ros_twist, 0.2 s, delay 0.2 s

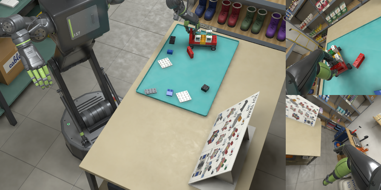R 367 -325 1263, 0 0 -100, 100 0 0, 96, tips 15 -12 123, 21 106 124, 4 106 125, -13 107 122, -28 104 102. L 250 577 923, 2 2 -100, -66 -75 -3, 10, tips 14 -35 124, 23 -60 125, 6 -60 125, -10 -43 55, -22 -42 51. Base. Camera 1391 -532 2323, -52 34 -78, 58 81 -3

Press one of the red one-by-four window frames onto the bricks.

right_twist: {linear: {x: 0.000, y: -0.002, z: 0.000}, angular: {x: 0.00, y: 0.00, z: 0.00}}
right_gripper: {position: 0.096}
right_thumb: {thumb_x: 0.000, thumb_y: 0.000, thumb_z: 0.000}
right_index: {index_x: 0.000, index_y: 0.000, index_z: 0.000}
right_middle: {middle_x: 0.000, middle_y: 0.000, middle_z: 0.000}
right_ring: {ring_x: 0.000, ring_y: 0.000, ring_z: 0.000}
right_little: {little_x: 0.000, little_y: 0.000, little_z: 0.000}
left_twist: {linear: {x: 0.000, y: 0.001, z: -0.006}, angular: {x: 0.00, y: 0.00, z: 0.00}}
left_gripper: {position: 0.000}
left_thumb: {thumb_x: 0.000, thumb_y: 0.000, thumb_z: 0.000}
left_index: {index_x: 0.000, index_y: 0.000, index_z: 0.000}
left_middle: {middle_x: 0.000, middle_y: 0.000, middle_z: 0.000}
left_ring: {ring_x: 0.000, ring_y: 0.000, ring_z: 0.000}
left_little: {little_x: 0.000, little_y: 0.000, little_z: 0.000}
cmd_vel: {linear: {x: 0.000, y: 0.000}, angular: {z: 0.00}}
